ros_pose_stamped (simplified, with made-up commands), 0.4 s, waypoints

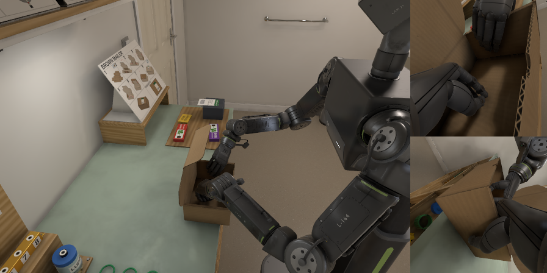R 480 -121 880, 49 7 -87, 2 100 8, 18, tips 13 27 103, 18 58 105, 3 57 105, -10 56 102, -23 53 92. L 483 5 864, -4 -15 -99, -70 71 -8, 0, tips 11 -34 101, 19 -39 104, 2 -39 103, -10 -40 101, -23 -44 92. Base. Camera 405 683 1599, 11 -82 -56, -99 -13 -1
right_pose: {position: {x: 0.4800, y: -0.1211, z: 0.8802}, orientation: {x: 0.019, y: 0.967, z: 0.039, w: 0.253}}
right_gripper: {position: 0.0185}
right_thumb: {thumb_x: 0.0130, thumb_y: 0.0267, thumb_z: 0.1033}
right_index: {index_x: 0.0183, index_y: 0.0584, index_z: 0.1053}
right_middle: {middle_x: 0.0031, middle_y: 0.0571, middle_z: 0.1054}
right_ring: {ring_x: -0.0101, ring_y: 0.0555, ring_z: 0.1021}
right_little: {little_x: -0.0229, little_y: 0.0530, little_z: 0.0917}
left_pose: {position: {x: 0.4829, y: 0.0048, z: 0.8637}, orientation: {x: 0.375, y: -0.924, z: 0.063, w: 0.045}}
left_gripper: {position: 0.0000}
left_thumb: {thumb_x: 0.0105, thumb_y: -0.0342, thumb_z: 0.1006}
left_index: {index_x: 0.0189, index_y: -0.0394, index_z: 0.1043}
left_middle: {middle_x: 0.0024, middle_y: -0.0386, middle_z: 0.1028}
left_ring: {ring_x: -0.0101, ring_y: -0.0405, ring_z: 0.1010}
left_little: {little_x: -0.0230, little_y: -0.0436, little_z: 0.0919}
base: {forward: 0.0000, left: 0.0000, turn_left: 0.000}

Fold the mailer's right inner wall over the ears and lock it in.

right_pose: {position: {x: 0.4804, y: -0.1247, z: 0.8843}, orientation: {x: 0.029, y: 0.965, z: 0.077, w: 0.250}}
right_gripper: {position: 0.0000}
right_thumb: {thumb_x: 0.0161, thumb_y: 0.0522, thumb_z: 0.0921}
right_index: {index_x: 0.0170, index_y: 0.0375, index_z: 0.0985}
right_middle: {middle_x: 0.0038, middle_y: 0.0424, middle_z: 0.1002}
right_ring: {ring_x: -0.0099, ring_y: 0.0503, ring_z: 0.1005}
right_little: {little_x: -0.0229, little_y: 0.0511, little_z: 0.0918}
left_pose: {position: {x: 0.4817, y: 0.0063, z: 0.8549}, orientation: {x: 0.376, y: -0.923, z: 0.060, w: 0.050}}
left_thumb: {thumb_x: 0.0097, thumb_y: -0.0348, thumb_z: 0.1001}
left_index: {index_x: 0.0188, index_y: -0.0381, index_z: 0.1041}
left_middle: {middle_x: 0.0005, middle_y: -0.0428, middle_z: 0.1066}
left_ring: {ring_x: -0.0103, ring_y: -0.0425, ring_z: 0.1020}
left_little: {little_x: -0.0231, little_y: -0.0444, little_z: 0.0918}
base: {forward: 0.0000, left: -0.0001, turn_left: 0.000}
